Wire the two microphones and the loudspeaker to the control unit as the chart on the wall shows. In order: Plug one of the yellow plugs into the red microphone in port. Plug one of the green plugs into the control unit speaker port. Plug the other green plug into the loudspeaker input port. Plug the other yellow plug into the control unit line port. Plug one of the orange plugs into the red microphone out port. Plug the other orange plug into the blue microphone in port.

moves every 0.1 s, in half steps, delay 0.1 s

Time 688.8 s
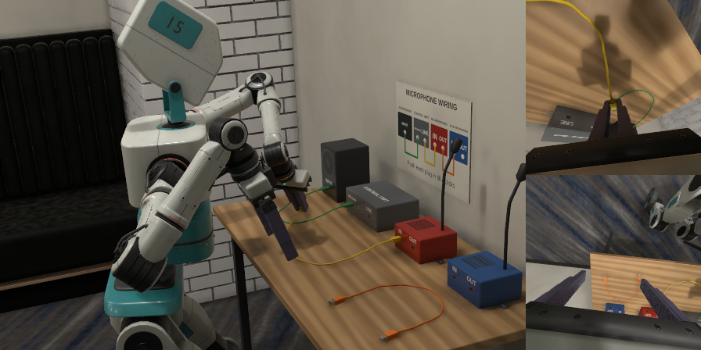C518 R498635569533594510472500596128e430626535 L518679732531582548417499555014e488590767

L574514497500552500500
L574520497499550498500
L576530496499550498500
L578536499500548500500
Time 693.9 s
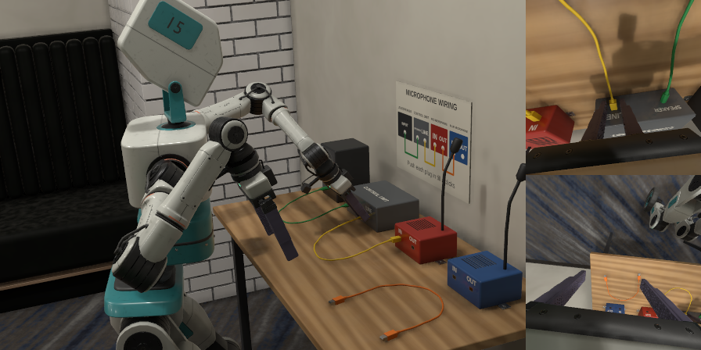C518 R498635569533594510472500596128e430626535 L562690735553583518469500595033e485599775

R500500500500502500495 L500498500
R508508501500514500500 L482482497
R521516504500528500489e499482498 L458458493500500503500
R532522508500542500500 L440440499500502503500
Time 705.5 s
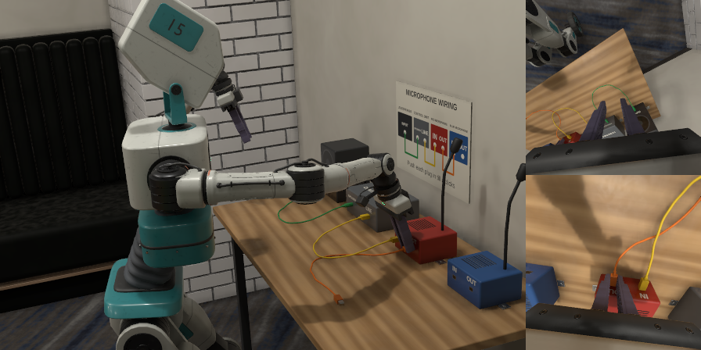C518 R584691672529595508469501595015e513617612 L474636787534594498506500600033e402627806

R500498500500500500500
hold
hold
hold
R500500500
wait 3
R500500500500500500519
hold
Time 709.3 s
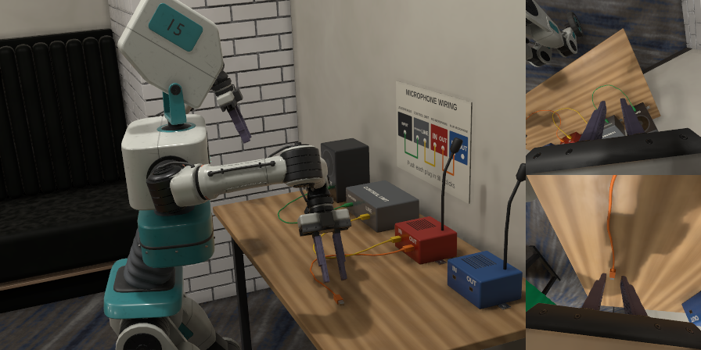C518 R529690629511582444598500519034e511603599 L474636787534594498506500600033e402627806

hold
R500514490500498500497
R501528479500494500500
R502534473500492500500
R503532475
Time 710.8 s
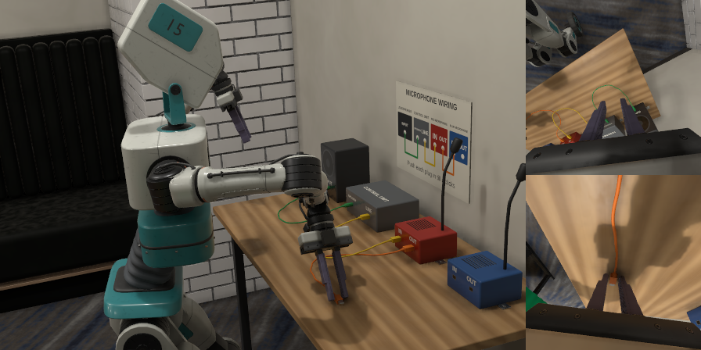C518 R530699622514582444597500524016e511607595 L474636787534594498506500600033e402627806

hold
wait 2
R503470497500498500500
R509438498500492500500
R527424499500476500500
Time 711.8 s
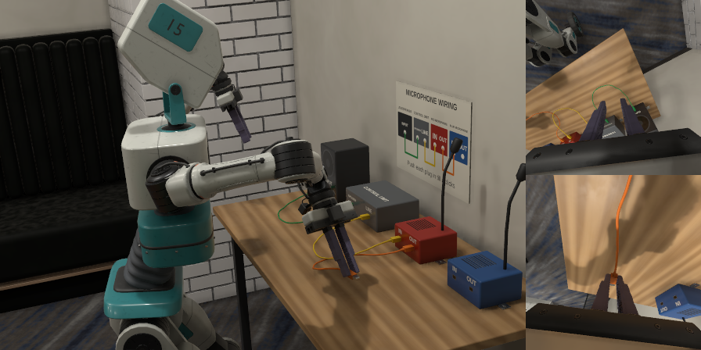C518 R542681621532582453582500557015e505595585 L474636787534594498506500600033e402627806

R556488496499450498500
R556492496499450498500e477488459
R556496496500450500500
R557498498500450500500
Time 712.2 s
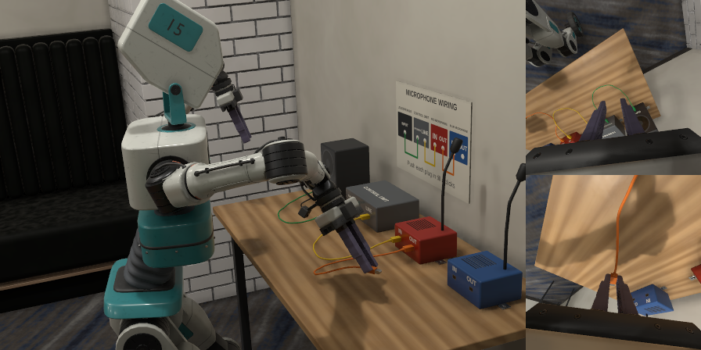C518 R554678620548582468556500583015e501593576 L474636787534594498506500600033e402627806

R556502496500450500500
R556502496500450500500
R556506496500450500500
R556512496502450499500e476530458
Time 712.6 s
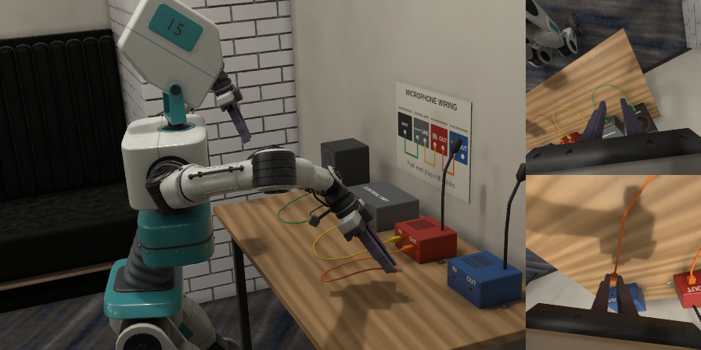C518 R566679619556582488521500598015e495595566 L474636787534594498506500600033e402627806

R556520496502450499500e481536464
R557530498500450500500e491530479
R561534500500450500500
R568534505500460500500
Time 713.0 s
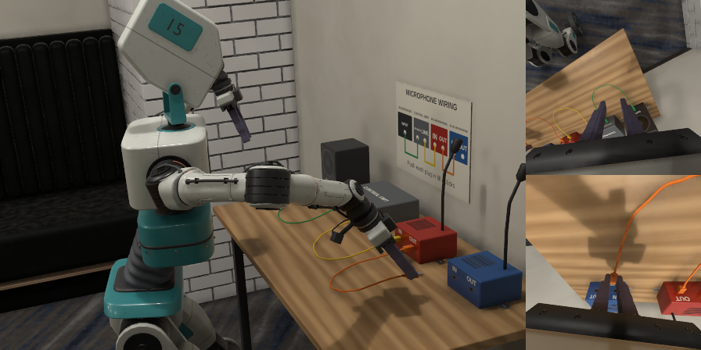C518 R579685619556582509484500599015e493602562 L474636787534594498506500600033e402627806

R570530511500470497500
R557522513499482498500
R540512512
R522504508500498500500
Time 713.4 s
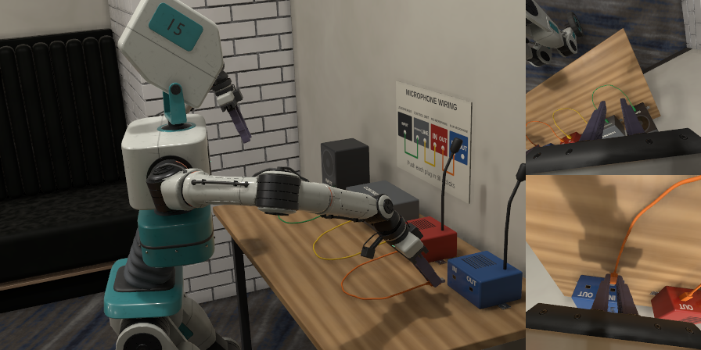C518 R592690621554582517469500595015e499606568 L474636787534594498506500600033e402627806

R508502504
R503502503
hold
hold
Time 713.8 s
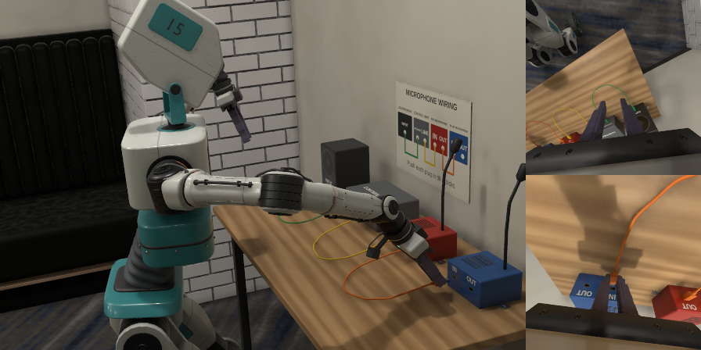C518 R593691621554582518469500595015e499607569 L474636787534594498506500600033e402627806

hold
R504498505
R509496511498500501500
R512498511
R512498506
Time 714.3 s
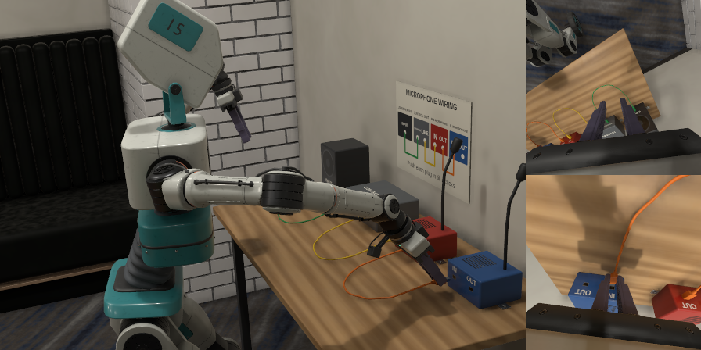C518 R594690623554583517469500595015e501607571 L474636787534594498506500600033e402627806

R512500503
R510500502
R510500502
R511500504
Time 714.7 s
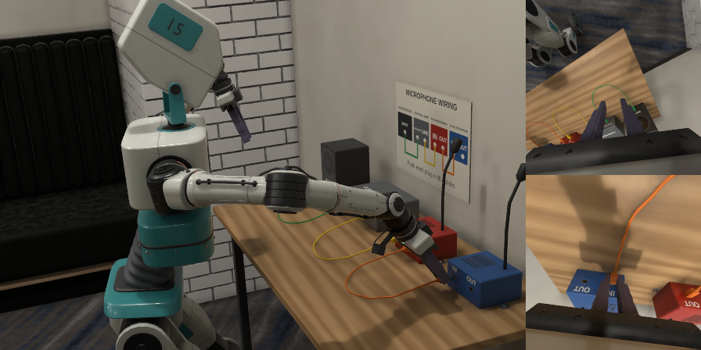C518 R596690624554583517469500595015e502607572 L474636787534594498506500600033e402627806

R513500507502500499500
R518498506
R519498508502500496500
R520496509502500493500
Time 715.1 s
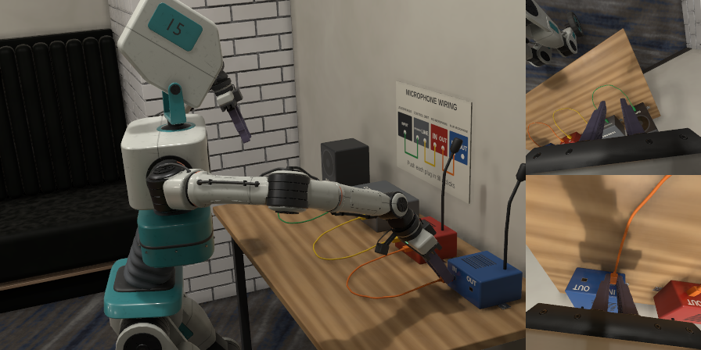C518 R598690624554583518469500595015e503608574 L474636787534594498507500600033e402627806

R524496511
R530494515504498492500
R526494513
hold
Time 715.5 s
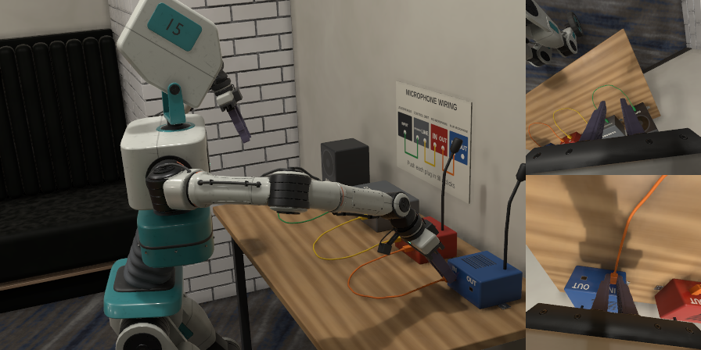C518 R600690625554582518469500595015e504609576 L474636787535594498507500600033e402627806

R523494512502500493500
hold
R523494512
R522494511
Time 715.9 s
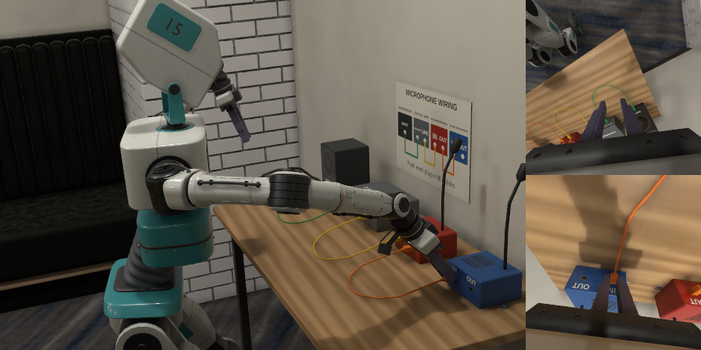C518 R600690625554582517469500595015e504609576 L474636787535594498507500600033e402627806

R513496507502500496500
R503496503502500499500
R496496501501500502500
R493498501500500503500
R493498501
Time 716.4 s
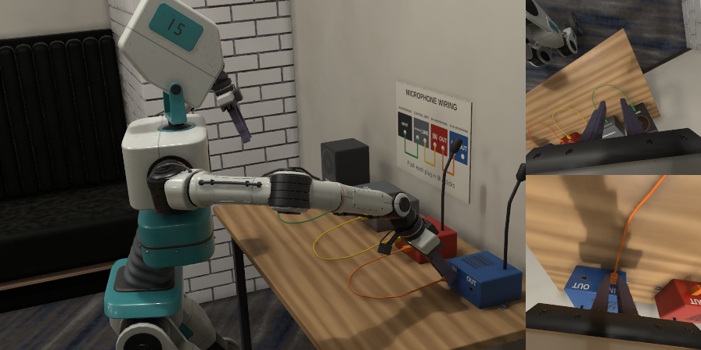C518 R600690625554582517469500595015e504609575 L474636787534594498506500600033e402627806

hold
R493498498 L500500500
R492498499
R500498500500500500500
hold
R499498498 L498500501
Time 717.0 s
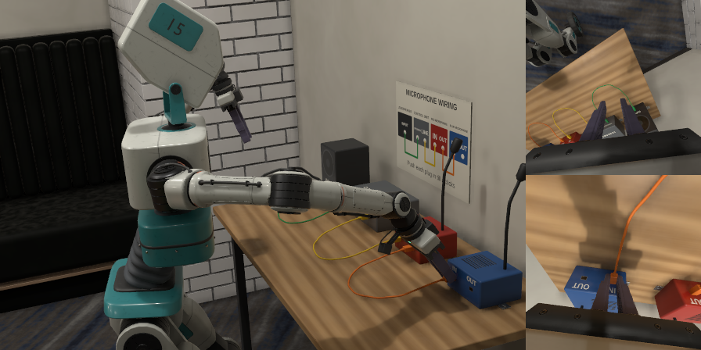C518 R600690625554582517469500595015e504609575 L474636787534594498506500600033e402627806

hold
R500500500
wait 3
R500500500500500500519
hold
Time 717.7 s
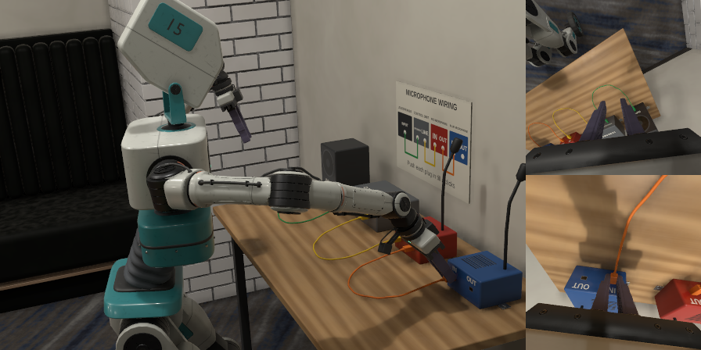C518 R600690625554583517469500595015e504609576 L474636787534594498506500600033e402627806

hold
hold
hold
R486486496
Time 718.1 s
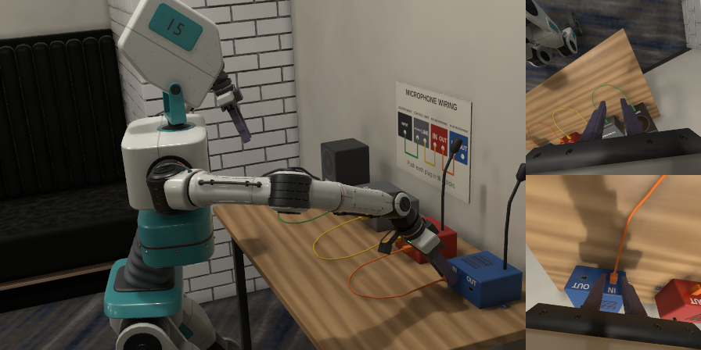C518 R600690625554582517469500595034e504609576 L474636787534594498506500600033e402627806

R467466491
R451446483
R444434481
R437428479
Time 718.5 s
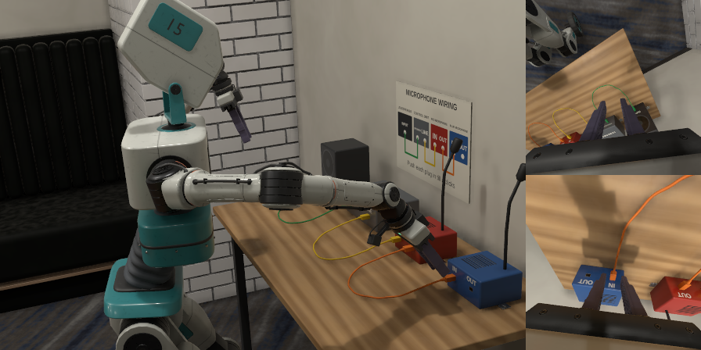C518 R591680622554582517469500595034e497602566 L474636787534594498506500600033e402627806

R431426478500498503500
R431426478
R434430478
R441440481e449480462
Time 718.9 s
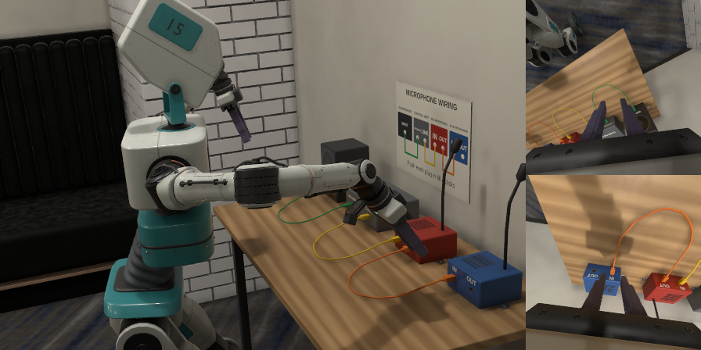C518 R578666617554583517469500595034e488598557 L474636787534594498506500600033e402627806

R451448483
R462460487
R473472491
R483484495
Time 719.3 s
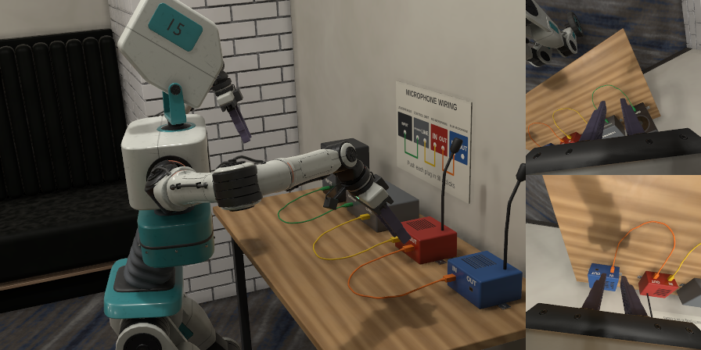C518 R568655614554583517468500595034e478595550 L474636787534594498506500600033e402627806

hold
hold
hold
R500500500
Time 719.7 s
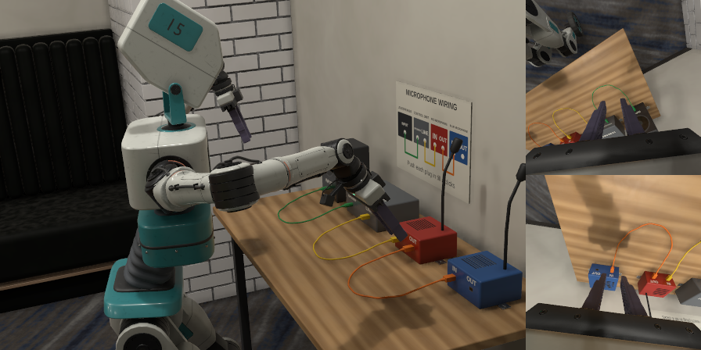C518 R567654614553583518468500595034e477595549 L474636787534594498506500600033e402627806

hold
hold
hold
hold
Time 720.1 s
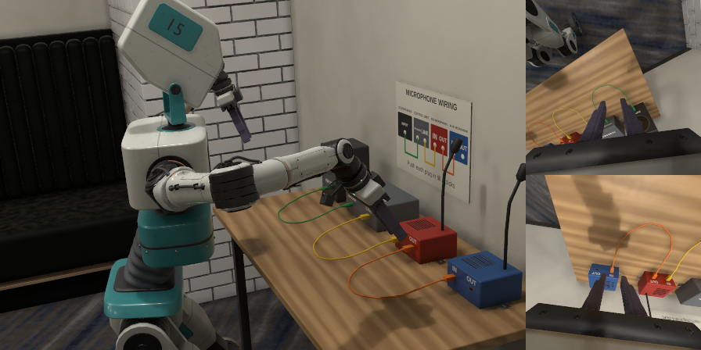C518 R566654614553583517468500595034e477595549 L474636787534594498506500600033e402627806

hold
hold
hold
hold
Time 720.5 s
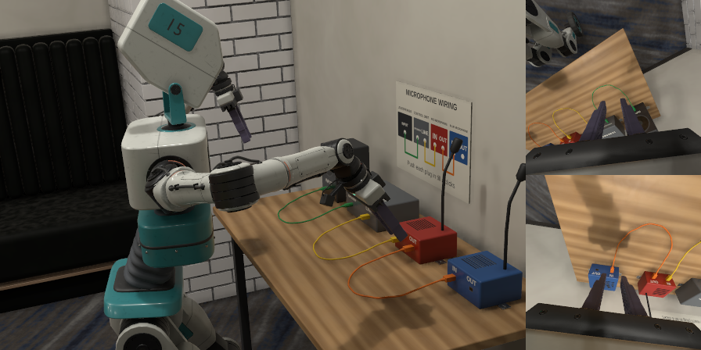C518 R566654614553583517468500595034e477595549 L474636787534594498506500600033e402627806

done
